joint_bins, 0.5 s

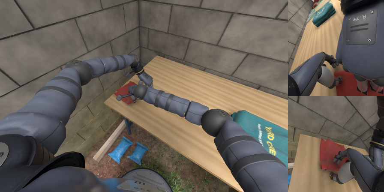R joints 64 -8 -88 70 32 -55 51, 530 229 835, 8 6 -99, 78 62 10, 36, tips 15 21 124, 24 72 125, 6 73 125, -10 41 66, -21 39 59. L joints 80 28 -99 52 122 -66 -82, 621 180 834, 1 12 -99, 9 99 12, 36, tips 15 -21 124, 24 -72 125, 6 -72 125, -10 -40 66, -22 -39 59. Torso joints 686. Base. Head 18 50. Camera 124 24 1393, 61 20 -77, 31 -95 0

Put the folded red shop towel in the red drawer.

122 126 126 120 123 135 127 96 128 128 128 128 128 128 128 128 128 128 128 128 128 128 128 121 124 130 119 127 129 122 96 128 128 128 128 128 128 128 128 128 128 128 128 128 128 128 128 128 128 128 128 128
